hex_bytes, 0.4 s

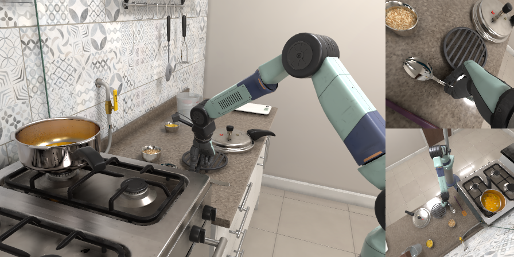R 22 551 1008, -23 91 -35, 28 41 87, 3, tips 15 36 125, 24 53 127, 6 56 125, -10 40 66, -21 39 59. Camera 573, 1 36 93, 100 -4 0

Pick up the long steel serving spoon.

8047F17DF800800800FFF81287A7CB7ED7B97E17F37B47DD8017FF7D180D8007D9
